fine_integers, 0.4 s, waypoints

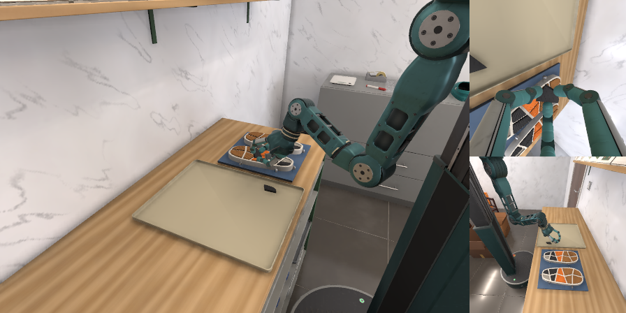R 419 -281 109, 62 -44 -65, 28 -64 71, 23, tips 0 -19 152, 18 10 152, -17 10 152. Base. Camera 416 602 622, 9 -85 -51, -99 -11 1
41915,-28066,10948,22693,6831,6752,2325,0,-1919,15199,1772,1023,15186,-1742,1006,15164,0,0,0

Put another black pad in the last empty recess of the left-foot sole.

39205,-30661,10823,25122,-1435,6481,886,0,-1342,14971,875,503,14794,-976,554,14831,17,1,2
